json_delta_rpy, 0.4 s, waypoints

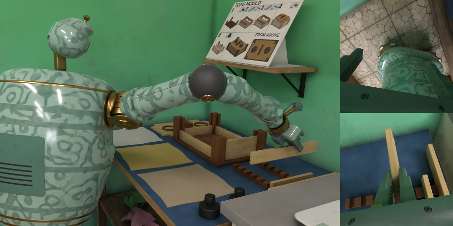R 301 -782 943, 48 -56 -67, -75 -66 0, 11. L 325 165 638, 0 0 -100, 0 -100 0, 110. Base. Camera -833 -596 1307, 95 22 -23, 23 -97 2

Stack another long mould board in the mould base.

{"right": {"position": {"x": 92.0, "y": 86.5, "z": 33.7}, "rotation": {"roll": 0.1, "pitch": -0.2, "yaw": 24.8}, "grip": 0.00}, "left": {"position": {"x": 0.1, "y": 0.0, "z": 0.0}}}
